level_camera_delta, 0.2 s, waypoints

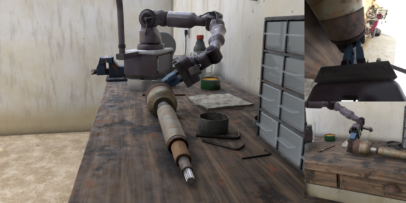R 48 195 1019, -87 50 -3, -49 -86 -11, 9. Camera 1169, -1 25 97, 100 2 0

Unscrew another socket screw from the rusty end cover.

R499500500501500496491
